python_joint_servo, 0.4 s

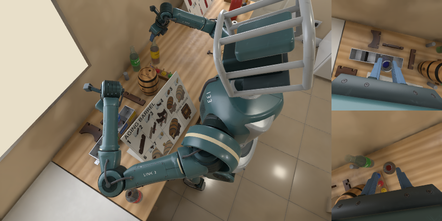R joints 61 48 -44 93 -126 95 39, 578 -327 1028, 42 -7 -90, -18 -98 -1, 51. L joints 73 43 -58 110 -117 100 54, 516 195 1063, 42 0 -91, -2 -100 -1, 26. Torso joints 417. Base. Camera 79 418 1766, 25 -41 -88, -88 -48 -3
right.servo_j([1.071, 0.836, -0.761, 1.627, -2.200, 1.653, 0.688])
right.gripper.move(0.051)
left.servo_j([1.281, 0.756, -1.007, 1.919, -2.048, 1.751, 0.945])
left.gripper.move(0.026)
torso.move(0.417)
base.move(0.000, 0.000, 0.000)

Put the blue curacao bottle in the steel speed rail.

right.servo_j([1.070, 0.837, -0.761, 1.628, -2.199, 1.653, 0.688])
left.servo_j([1.240, 0.759, -1.025, 1.904, -2.086, 1.698, 0.934])
left.gripper.move(0.000)
